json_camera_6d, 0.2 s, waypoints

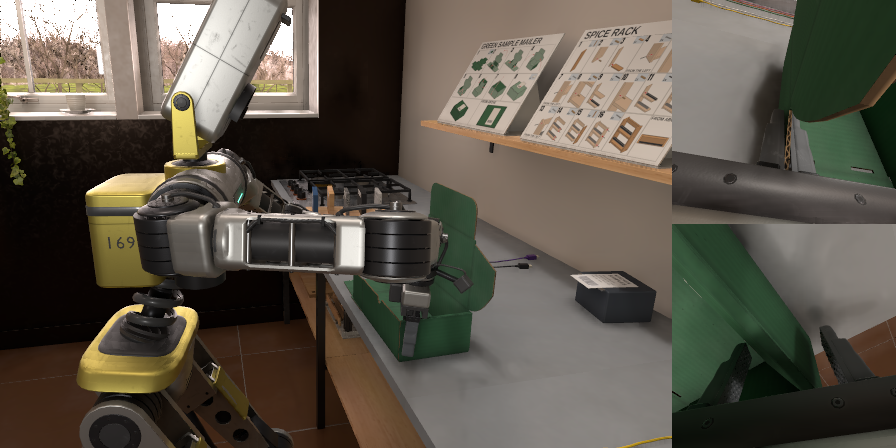R 135 215 954, -8 95 31, -11 30 -95, 71. L 200 139 1157, 24 56 -80, -97 6 -24, 3. Base. Camera 511, 1 -96 -28
{"right": {"position": [0.135, 0.215, 0.954], "rotation": [0.990, 0.114, -0.082, -0.113, 0.303, -0.946], "gripper": 0.071}, "left": {"position": [0.200, 0.139, 1.157], "rotation": [0.084, -0.829, -0.553, -0.968, 0.064, -0.243], "gripper": 0.003}, "base": [0.000, 0.000, 0.000]}

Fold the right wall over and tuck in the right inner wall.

{"right": {"position": [0.154, 0.215, 0.958], "rotation": [0.991, -0.119, 0.059, 0.091, 0.290, -0.953], "gripper": 0.054}, "left": {"position": [0.199, 0.140, 1.158], "rotation": [0.082, -0.827, -0.556, -0.970, 0.062, -0.235], "gripper": 0.000}, "base": [0.000, 0.000, 0.000]}
